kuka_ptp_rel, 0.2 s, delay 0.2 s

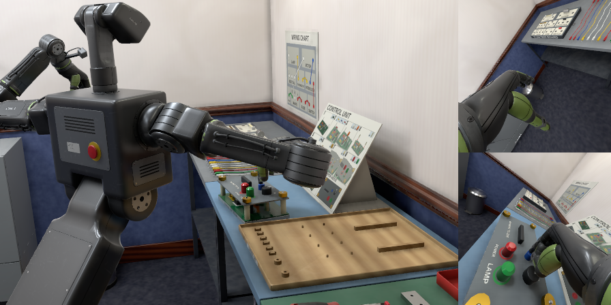R joints 43 75 -60 126 64 -25 14, 425 -179 92, 22 31 -93, 71 60 37, 0, tips 21 44 80, 17 48 124, 6 44 75, -10 40 67, -23 38 59. L joints 108 104 -64 117 86 -99 29, 297 501 321, 0 0 -100, -94 -35 0, 96, tips 15 12 123, 21 -106 124, 4 -106 125, -13 -107 122, -28 -104 102. Torso joints 358. Base. Camera -822 -1066 579, 75 61 -25, 62 -78 -5

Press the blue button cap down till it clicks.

R: PTP_REL {A1 0.61, A2 0.31, A3 0.30, A4 0.47, A5 0.75, A6 -0.62, A7 -0.01}
